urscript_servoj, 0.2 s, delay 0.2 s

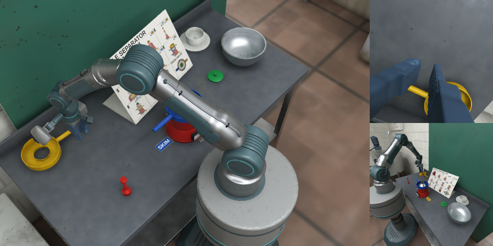R joints -10 47 87 0 46 14, 646 110 140, 0 0 -100, 7 100 0, 18. Torso joints 223. Base. Camera -122 645 1442, 28 -49 -82, -87 -49 0
servoj([-0.1763, 0.8146, 1.5136, 0.0008, 0.8093, 0.2431])
rq_move(204)
set_torso([0.223])
set_base([0.000, 0.000, 0.0000])

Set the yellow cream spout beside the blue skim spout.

servoj([-0.2778, 1.0276, 1.2005, 0.0041, 0.9039, -0.2182])
set_base([0.000, 0.000, 0.0001])
